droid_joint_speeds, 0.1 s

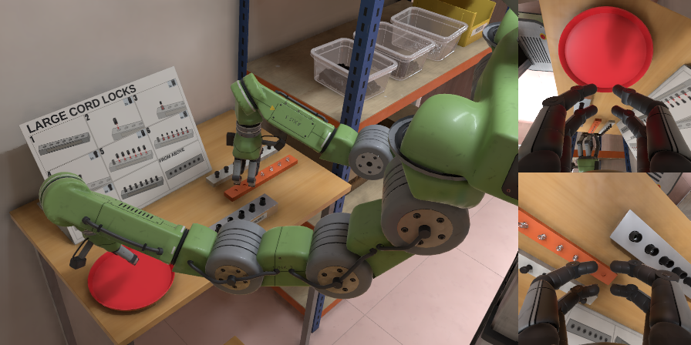R joints -14 15 45 51 124 143 21, 571 -71 64, -1 0 -100, -45 89 0, 15, tips 18 -16 131, 18 15 131, -18 15 130, -18 -16 131. L joints 23 34 26 47 144 152 -72, 607 303 104, 3 -45 -89, 100 7 0, 21, tips 18 19 146, 18 -19 146, -18 -18 146, -18 19 147. Torso joints 675. Base. Camera -24 780 943, 42 -64 -64, -81 -58 4

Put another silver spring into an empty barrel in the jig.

[0.24, 0.29, -0.44, -0.08, 0.32, -0.43, 0.07, 0.88, 0.000, 0.000, 0.000, 0.000, 0.000, 0.000, 0.000, 0.000, 0.000, 0.000, 0.000, 0.000, 0.00, 0.00, 0.00, 0.00, 0.00, 0.00, -0.01, 0.83, 0.000, 0.000, 0.000, 0.000, 0.000, 0.000, 0.000, 0.000, 0.000, 0.000, 0.000, 0.000, 0.000, 0.000, 0.000, 0.00]
